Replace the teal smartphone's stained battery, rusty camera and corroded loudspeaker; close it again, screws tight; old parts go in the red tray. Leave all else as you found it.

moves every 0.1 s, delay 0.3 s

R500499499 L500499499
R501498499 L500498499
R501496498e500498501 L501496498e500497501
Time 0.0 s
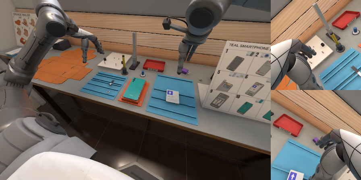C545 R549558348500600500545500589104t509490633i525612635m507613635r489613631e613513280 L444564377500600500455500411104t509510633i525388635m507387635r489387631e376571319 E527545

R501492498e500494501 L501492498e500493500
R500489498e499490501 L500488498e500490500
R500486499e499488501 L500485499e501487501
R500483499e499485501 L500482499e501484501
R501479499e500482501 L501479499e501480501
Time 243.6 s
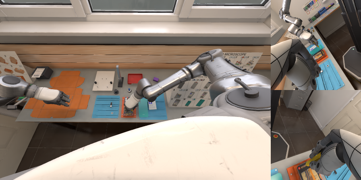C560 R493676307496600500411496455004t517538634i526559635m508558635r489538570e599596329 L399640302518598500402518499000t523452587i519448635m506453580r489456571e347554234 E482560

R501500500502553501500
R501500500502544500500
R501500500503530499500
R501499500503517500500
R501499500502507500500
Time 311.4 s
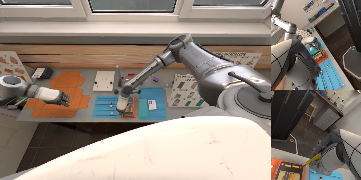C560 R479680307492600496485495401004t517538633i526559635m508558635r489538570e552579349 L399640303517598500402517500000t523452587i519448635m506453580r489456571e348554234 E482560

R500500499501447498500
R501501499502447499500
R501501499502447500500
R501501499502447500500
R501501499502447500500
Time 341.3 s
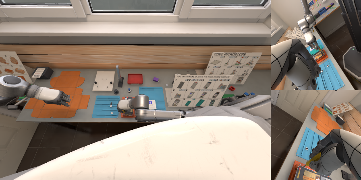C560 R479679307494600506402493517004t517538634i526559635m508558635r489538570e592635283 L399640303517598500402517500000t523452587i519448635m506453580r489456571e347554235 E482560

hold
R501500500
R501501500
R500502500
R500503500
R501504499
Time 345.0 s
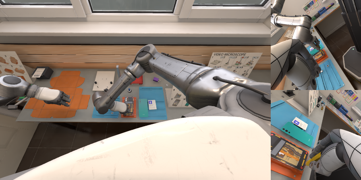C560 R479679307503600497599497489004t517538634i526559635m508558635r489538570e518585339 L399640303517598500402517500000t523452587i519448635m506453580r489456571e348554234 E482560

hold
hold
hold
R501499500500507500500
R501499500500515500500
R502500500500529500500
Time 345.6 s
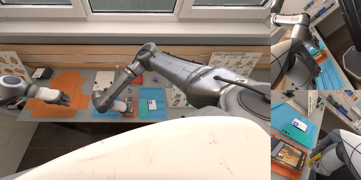C560 R479678307503600497599497489004t517538634i526559635m508558635r489538570e518584340 L399640303517598500402517500000t523452587i519448635m506453580r489456571e348554234 E482560

R502500499499540500500
R502499500499548500500
R502499500499551501500e542508508
R502500500500552501500
R501499500500553501500
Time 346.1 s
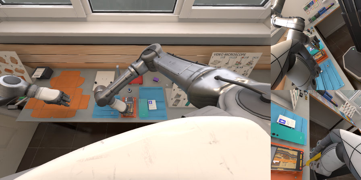C560 R479678307502600496584496446004t517538634i526559635m508558635r489538570e530588342 L399640303517598500402517500000t523452587i519448635m506453580r489456571e348554234 E482560

R501499500499553501500
R502499500499553501500e557509497
R502500499499553501500
R501499499500553502500
R501499499500553502500
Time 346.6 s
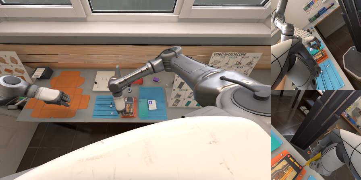C560 R479678307498600496505497400004t517538634i526559635m508558635r489538570e556592344 L399640303517598500402517500000t523452587i519448635m506453580r489456571e348554234 E482560

R502499498500553502500e558535463
R501499497500553502500
R500499496501552502500e544563425
R500499498502550502500e529565414
R501500499502547501500
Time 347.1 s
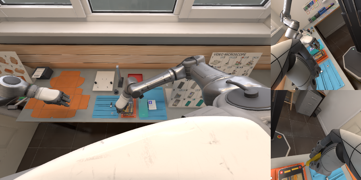C560 R479678307496600500421497438004t517538634i526559635m508558635r489538570e585606329 L399640302518598500402518499000t523452587i519448635m506453580r489456571e348554234 E482560

R501500500502536501500
R501499500502524501500
R501499500502512500500
hold
hold
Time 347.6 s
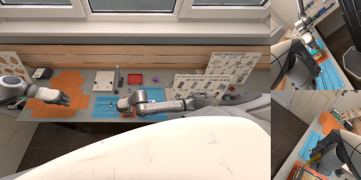C560 R479677308496600503401496510004t517538634i526559635m508558635r489538570e592630294 L399640303517598500402517499000t523452587i519448635m506453580r489456571e347554235 E482560

hold
hold
hold
R500499499
hold
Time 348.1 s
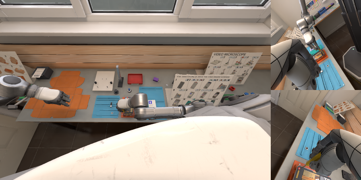C560 R479677308497600504402496517004t517538634i526559635m508558635r489538570e592632291 L399640303517598500402517500000t523452587i519448635m506453580r489456571e347554235 E482560

R500499499
hold
hold
hold
R503500498501500501500
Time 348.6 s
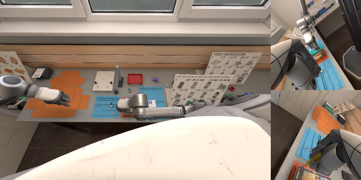C560 R478677307497600505402496517004t517538634i526559635m508558635r489538570e591632291 L399640303517598500402517500000t523452587i519448635m506453580r489456571e348554235 E482560

R504500498501500502500
R504502498501500502500
R502504499
R501505499
R501504499
hold
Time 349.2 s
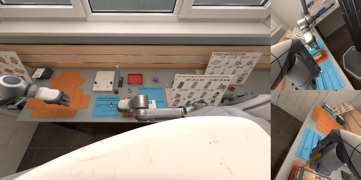C560 R479678307495600506402494517004t517538634i526559635m508558635r489538570e593632289 L399640303517598500402517500000t523452587i519448635m506453580r489456571e347554235 E482560

hold
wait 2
R501500500
hold
R502499500
R502499500
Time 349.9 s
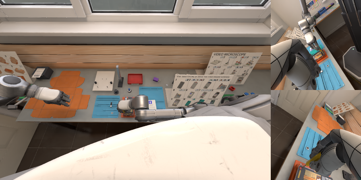C560 R479680307495600506402494517004t517538634i526559635m508558635r489538570e593632289 L399640303517598500402517500000t523452587i519448635m506453580r489456571e347554235 E482560

hold
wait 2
R500500499
R500502499
R501503499
R501504499
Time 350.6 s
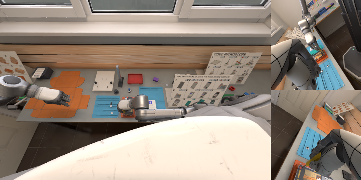C560 R479680307495600506402494517004t517538634i526559635m508558635r489538570e593632289 L399640303517598500402517500000t523452587i519448635m506453580r489456571e347554235 E482560

R502503499
R502502499500494500500
R502501500500484500500
R501502500500470500500
R501502500499456500500
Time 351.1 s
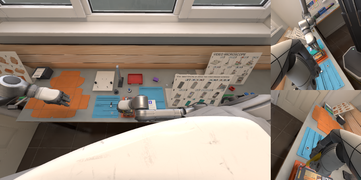C560 R479680307495600506402494516004t517538633i526559635m508558635r489538570e593632290 L399640303517598500402517500000t523452587i519448635m506453580r489456571e347554235 E482560

R503501501499449500500
R504501502498450499500
R503501502498454499500
R502501501498457499500
R502501501499456498500
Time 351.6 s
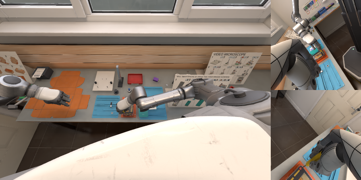C560 R478680307492600504409494459004t517538633i526559635m508558635r489538570e589612322 L398640303517598500402517500000t523452587i519448635m506453580r489456571e347554235 E482560

R502500500500453498500
R502500499500449498500
R501500499500447498500
R500500499500445498500
R500501499501444498500
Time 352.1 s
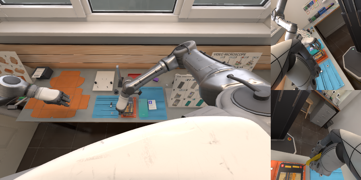C560 R479680307493600497476496403004t517538633i526559635m508558635r489538570e555585348 L399640303517598500402517500000t523452587i519448635m506453580r489456571e348554234 E482560

R501501499501450498500
R501500499501461498500
R501501499501475499500
hold
hold
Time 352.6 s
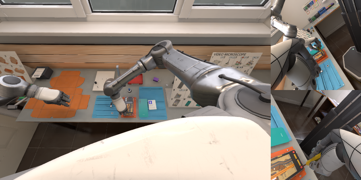C560 R479680307498600494558496418004t517538634i526559635m507558635r489538570e533584345 L399640303517598500402517500000t523452587i519448635m506453580r489456571e348554234 E482560

hold
hold
R501497499
R502494499
R502492500500499500500
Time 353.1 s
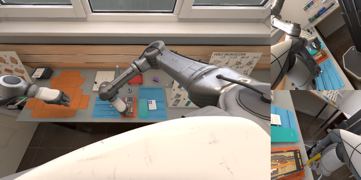C560 R479680307500600495574496433004t517538634i526559635m507558635r489538570e527584343 L399640303517598500402517500000t523452587i519448635m506453580r489456571e348554234 E482560

R502492499
hold
R501498499
hold
hold
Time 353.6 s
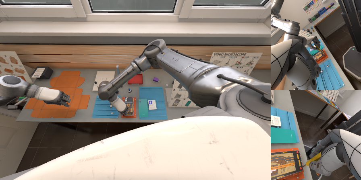C560 R479678307501600495575496434004t517538634i526559635m508558635r489538570e527582344 L399640303517598500402517500000t523452587i519448635m506453580r489456571e348554234 E482560

R501498501500502500500
R500496502500505500500
R498495507501512500500
R496494513501521500500
R494495519500531501500
R491495523500538501500e527500506
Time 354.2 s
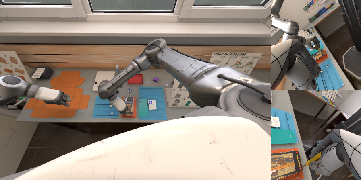C560 R479677308501600495571496430004t517538634i526559635m508558635r489538570e529581345 L399640303517598500402517500000t523452587i519448635m506453580r489456571e348554234 E482560

R490496527500543501500e529499506
R489496528501545501500e531499505
R490497528501545501500e533501504
R489497528501545501500e533501502
R489497528501546501500e530499502
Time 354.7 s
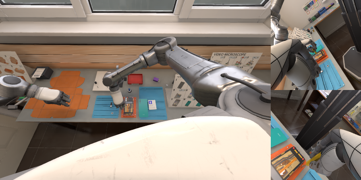C560 R474675319498600497516497401004t517538634i526559635m508558635r489538570e543581348 L399640303517598500402517500000t523452587i519448635m506453580r489456571e348554234 E482560

R489497528501546501500e527494502
R490498527501546501500e522493502
R489499528501546501500e518494501
R488499527501545502500e522512494
R488499526501545502500e528537483
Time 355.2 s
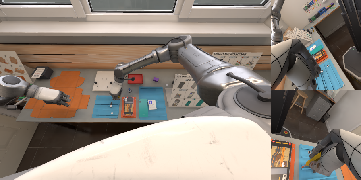C560 R468673333498600500445499417004t517538634i526559635m508558635r489538570e555579349 L399640302517598500402517500000t523452587i519448635m506453580r489456571e348554234 E482560

R488499525501545502500e527556472
R489499527502546502500
R489499528502545502500
R489501526502543501500
R491503521502536501500
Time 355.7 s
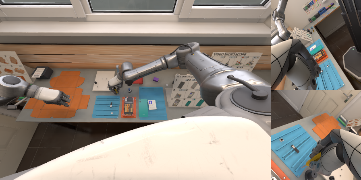C560 R460673349499600502400499491004t517538634i526559635m508558635r489538570e568596340 L399640302517598500402517499000t523452587i519448635m506453580r489456571e348554234 E482560

R493504516502528500500
R496505510502517500500
R499505504502509500500
R501504500
R501503499
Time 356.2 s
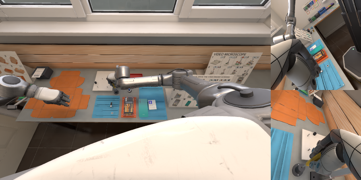C560 R455674361500600502415499552004t517538634i526559635m508558635r489538570e563615327 L399640303517598500402517499000t523452587i519448635m506453580r489456571e348554234 E482560

hold
hold
hold
hold
R500499500
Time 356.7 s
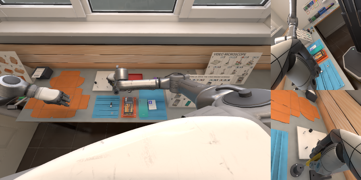C560 R455676362501600504417498556004t517538634i526559635m508558635r489538570e562616325 L399640303517598500402517500000t523452587i519448635m506453580r489456571e348554234 E482560

R499499501
hold
hold
R501502499
R502505499
R502507499
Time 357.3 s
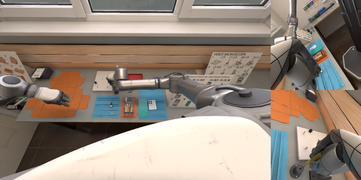C560 R455676362501600504417498556004t517538634i526559635m508558635r489538570e561616326 L399640303517598500402517500000t523452587i519448635m506453580r489456571e348554234 E482560

R501507500
R501507499
R502506499
R502504499
hold
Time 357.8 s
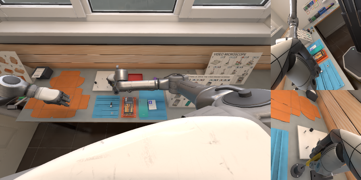C560 R454680362501600504417498556004t517538634i526559635m508558635r489538570e560618324 L399640303517598500402517500000t523452587i519448635m506453580r489456571e348554234 E482560

hold
hold
R501502500
R501504500
R502507499
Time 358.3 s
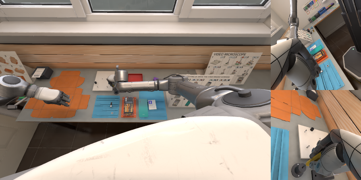C560 R454681362500600504417498556004t517538634i526559635m508558635r489538570e560618324 L399640303517598500402517500000t523452587i519448635m506453580r489456571e348554234 E482560

R502509499
R502499499
hold
hold
hold
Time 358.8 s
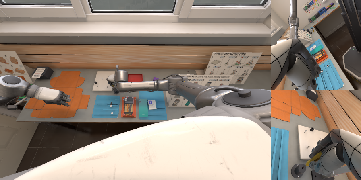C560 R454681363501600504417498556004t517538633i526559635m508558635r489538570e560618325 L399640303517598500402517500000t523452587i519448635m506453580r489456571e347554235 E482560

hold
hold
R502499499500511500500
R501500500500529500500
R500501500500543500500
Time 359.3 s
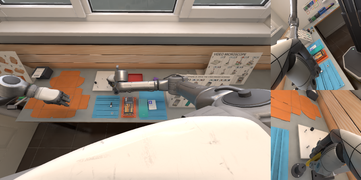C560 R454681362501600504417498556004t517538634i526559635m508558635r489538570e560618324 L399640303517598500402517500000t523452587i519448635m506453580r489456571e348554234 E482560

R500501500501548500500
hold
R500501499502491499500
R501501500501463499500
R502501500500453500500
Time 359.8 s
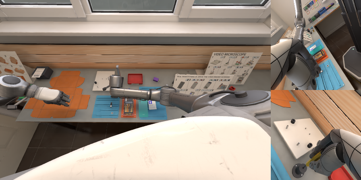C560 R455682363502600502463498593004t517538634i526559635m508558635r489538570e548630309 L399640303517598500402517500000t523452587i519448635m506453580r489456571e348554234 E482560

R502499499499451501500
R501499498499451501500
R500498499499472502500
R500499499499510502500
R501500497499537501500
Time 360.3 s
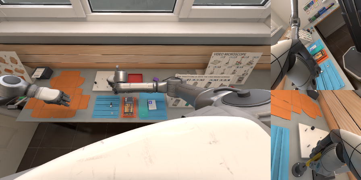C560 R454683362501600505409499540004t517538633i526559635m508558635r489538570e560616326 L399640303517598500402517500000t523452587i519448635m506453580r489456571e347554234 E482560

R502500497500547500500
R502500498501549500500
R501501499501549500500
R501501499
R502501498501491499500
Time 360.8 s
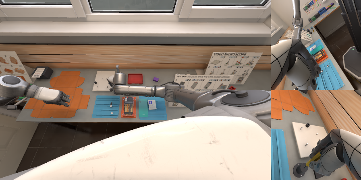C560 R454683362501600503434499575004t517538634i526559635m508558635r489538570e556625316 L399640303517598500402517500000t523452587i519448635m506453580r489456571e347554234 E482560

R503501499501463499500
R504500500500453500500
R504500500500451501500
R502500500499451501500
R501499501499473501500
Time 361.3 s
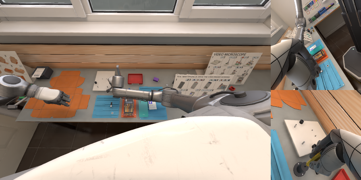C560 R455684362502600504428499570004t517538634i526559635m507558635r489538570e556627313 L399640303517598500402517500000t523452587i519448635m506453580r489456571e348554234 E482560

R501498503499510501500
R501500500499537501500
R501500499500547501500
hold
R499501500501491500500
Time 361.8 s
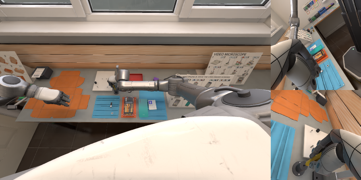C560 R455685362501600504417499556004t517538634i526559635m508558635r489538570e559624317 L399640302517598500402517500000t523452587i519448635m506453580r489456571e348554234 E482560

R500501501501473500500
R502501500500482500500
hold
hold
hold
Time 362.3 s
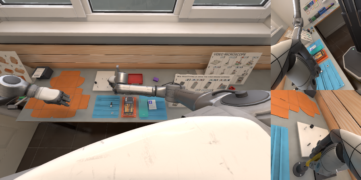C560 R455685363500600505418498557004t517538634i526559635m508557635r489538570e557626315 L399640303517598500402517500000t523452587i519448635m506453580r489456571e348554234 E482560

hold
hold
R501500500
R501502500
R501502499
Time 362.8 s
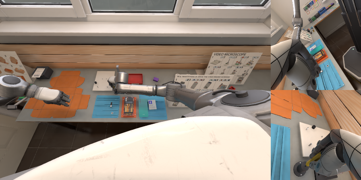C560 R455686362501600504417498556004t517538634i526559635m508557635r489538570e558625316 L399640303517598500402517499000t523452587i519448635m506453580r489456571e348554234 E482560

hold
R501499500
hold
hold
R500498499
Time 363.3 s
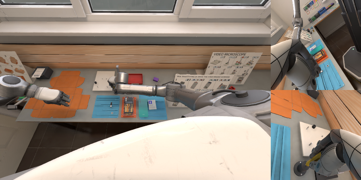C560 R455686363501600504417498556004t517538634i526559635m508557635r489538570e558625316 L399640303517598500402517499000t523452587i519448635m506453580r489456571e348554234 E482560

hold
hold
Rt502510497i499495498m499495497r500499501
Rt500501500i500499500m500499500r500499500
Rt500499500i500501500m500501500r500500499
Rr500501499
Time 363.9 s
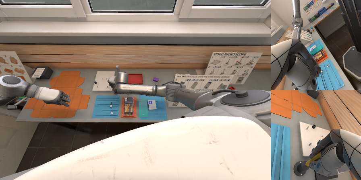C560 R455686362501600504417498556004t516538634i526559635m507557635r489538570e558625316 L399640303517598500402517500000t523452587i519448635m506453580r489456571e348554234 E482560

Rt500500499i500501500m500501500
Ri500502500m500501500
Rt500497500i500505500m500505500
Rt499492500i500510500m500513500r500502501
Rt498489500i499512500m500514500r500504501
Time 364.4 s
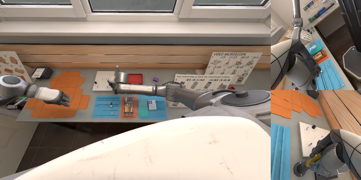C560 R455686362501600504417498556009t516535634i526560635m507559635r489538570e558625316 L399640303517598500402517500000t523452587i519448635m506453580r489456571e348554234 E482560

Rt498489500i499512500m500513500r500504501
Rt499491500i500510500m499510500r500503501
Rt499495500
Rt500499500
Rt500501500i500501500
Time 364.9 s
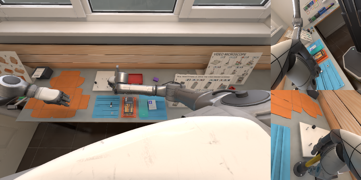C560 R455686362501600504417498556033t514524634i526574635m507574635r489542571e558625316 L399640303517598500402517500000t523452587i519448635m506453580r489456571e348554234 E482560

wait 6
R501495499t500503500i500498500m500497500
R501490499t500505500m500498500
R502482500t501515498i499492499m500493499r500501497
R503476500t500501500i500499500m500499500r500501500
R507471500r500500501
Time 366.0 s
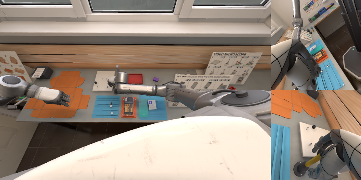C560 R455685362500600504417498556040t514522634i526579635m506579635r489543572e558625316 L399640303517598500402517500000t523452587i519448635m506453580r489456571e348554234 E482560

R514471500
R525476502499499500500
R536484503498499500500
R545491504497500500500
R550496504e543488500
